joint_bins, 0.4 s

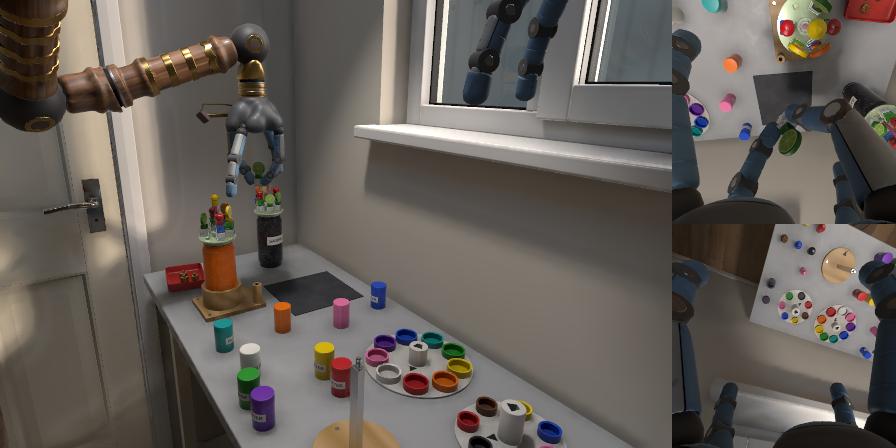R joints 19 88 -82 106 90 -98 -3, 584 65 527, 0 0 -100, 0 100 0, 195, tips 0 -110 179, 109 0 179, 0 109 179, -109 0 179. L joints -50 -53 92 119 56 -107 -43, 262 702 321, 1 3 -100, -90 44 0, 13, tips 0 15 179, 116 0 176, 0 -17 178, -115 0 177. Torso joints 587. Base. Camera 294 -323 528, 14 94 -30, 99 -14 1

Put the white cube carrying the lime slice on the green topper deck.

128 128 128 128 128 128 128 255 128 128 128 128 128 128 128 128 128 128 128 128 174 117 111 151 140 131 69 0 128 128 128 128 128 128 128 128 128 128 128 128 128 128 128 128
